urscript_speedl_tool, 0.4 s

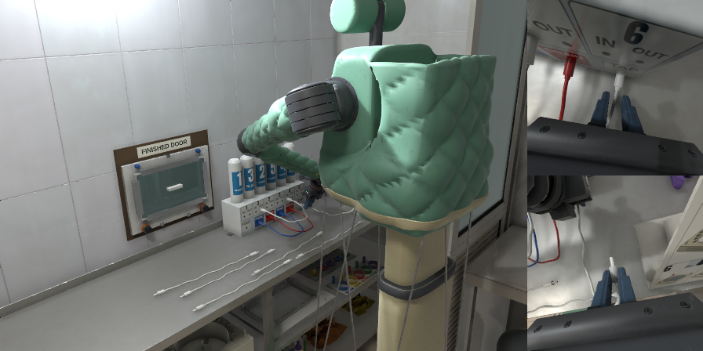R 379 745 1927, -28 91 29, 72 0 69, 12. L 188 835 2025, -28 92 29, 72 0 69, 20. Base. Camera 880, -1 31 95, 100 4 0

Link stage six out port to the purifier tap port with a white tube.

speedl(in_tool([0.000, 0.000, 0.000, 0.00, 0.00, 0.00]), a=5) # right
rq_move(255) # right
speedl(in_tool([-0.001, 0.000, -0.004, 0.00, 0.00, 0.00]), a=5) # left
rq_move(208) # left
set_base([0.000, 0.000, 0.000])
